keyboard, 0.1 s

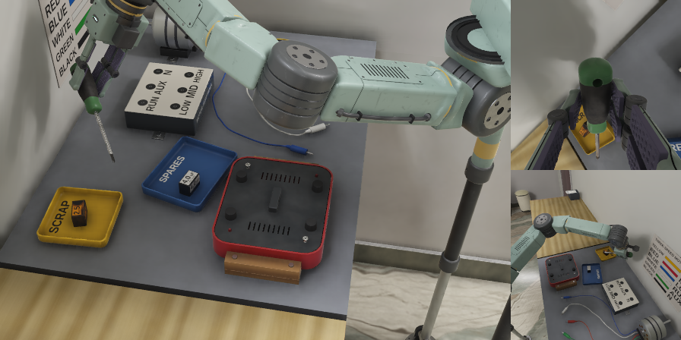R -292 720 1003, -50 85 -19, 67 52 53, 32. Base. Camera 886, 0 68 73, 100 0 0

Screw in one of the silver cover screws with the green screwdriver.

> d5 r9 s21 i3 q5 j3 x31
